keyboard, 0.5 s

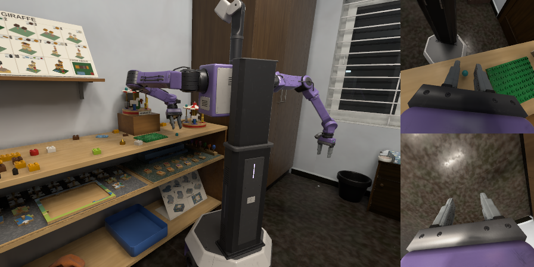R 868 468 1356, 0 100 0, -48 0 88, 60. L -139 281 1272, 27 74 -61, -91 0 -41, 34. Base. Camera 1120, 1 24 97, 100 -3 0

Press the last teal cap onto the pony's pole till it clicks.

L> f30
